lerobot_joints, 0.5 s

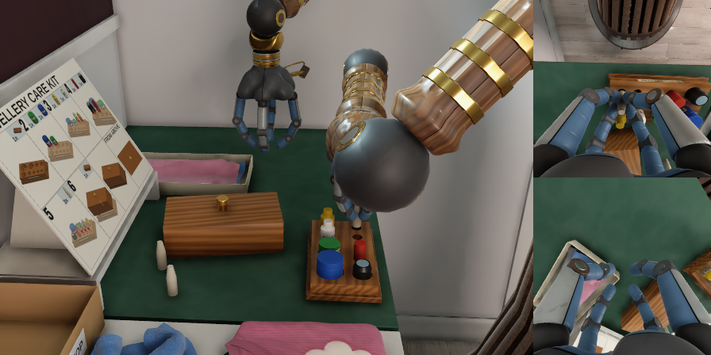R joints 63 75 -115 113 65 -74 -28, 556 -300 134, 0 0 -100, 9 100 0, 43, tips 0 -31 179, 30 0 179, 0 31 179, -31 0 179. L joints 24 47 -110 115 44 -93 52, 365 -81 78, -1 0 -100, -71 71 0, 12, tips 0 15 178, 17 1 178, 1 -16 179, -15 0 179. Torso joints 504. Base. Camera 491 952 652, 5 -90 -44, -100 -5 -1
{"right_j1.pos": 63.5, "right_j2.pos": 74.7, "right_j3.pos": -114.9, "right_j4.pos": 113.3, "right_j5.pos": 65.1, "right_j6.pos": -74.4, "right_j7.pos": -28.0, "right_grip.pos": 22, "right_thumb_x.pos": 0.0, "right_thumb_y.pos": -31.0, "right_thumb_z.pos": 178.7, "right_index_x.pos": 30.3, "right_index_y.pos": 0.4, "right_index_z.pos": 178.8, "right_middle_x.pos": -0.4, "right_middle_y.pos": 31.1, "right_middle_z.pos": 178.8, "right_ring_x.pos": -30.8, "right_ring_y.pos": 0.3, "right_ring_z.pos": 178.7, "left_j1.pos": 24.0, "left_j2.pos": 47.4, "left_j3.pos": -110.0, "left_j4.pos": 115.0, "left_j5.pos": 44.0, "left_j6.pos": -93.1, "left_j7.pos": 52.5, "left_grip.pos": 6, "left_thumb_x.pos": 0.0, "left_thumb_y.pos": 15.4, "left_thumb_z.pos": 178.4, "left_index_x.pos": 16.6, "left_index_y.pos": 0.6, "left_index_z.pos": 178.3, "left_middle_x.pos": 0.6, "left_middle_y.pos": -16.5, "left_middle_z.pos": 178.7, "left_ring_x.pos": -15.3, "left_ring_y.pos": -0.3, "left_ring_z.pos": 178.7, "t1.pos": 503.8, "forward.pos": 0.0, "left.pos": 0.0, "turn_left.pos": 0.0}

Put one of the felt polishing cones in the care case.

{"right_j1.pos": 63.5, "right_j2.pos": 74.8, "right_j3.pos": -114.8, "right_j4.pos": 113.4, "right_j5.pos": 65.2, "right_j6.pos": -74.4, "right_j7.pos": -28.0, "right_grip.pos": 22, "right_thumb_x.pos": 0.0, "right_thumb_y.pos": -31.0, "right_thumb_z.pos": 178.7, "right_index_x.pos": 30.4, "right_index_y.pos": 0.4, "right_index_z.pos": 178.8, "right_middle_x.pos": -0.4, "right_middle_y.pos": 31.7, "right_middle_z.pos": 179.1, "right_ring_x.pos": -31.2, "right_ring_y.pos": 0.3, "right_ring_z.pos": 178.8, "left_j1.pos": 23.9, "left_j2.pos": 47.7, "left_j3.pos": -110.9, "left_j4.pos": 114.2, "left_j5.pos": 43.8, "left_j6.pos": -91.8, "left_j7.pos": 52.7, "left_grip.pos": 0, "left_thumb_x.pos": 0.0, "left_thumb_y.pos": 5.3, "left_thumb_z.pos": 173.0, "left_index_x.pos": 1.4, "left_index_y.pos": 0.4, "left_index_z.pos": 170.1, "left_middle_x.pos": 0.4, "left_middle_y.pos": -0.5, "left_middle_z.pos": 169.4, "left_ring_x.pos": 0.8, "left_ring_y.pos": -0.3, "left_ring_z.pos": 169.4, "t1.pos": 502.9, "forward.pos": -0.1, "left.pos": 0.0, "turn_left.pos": 0.0}
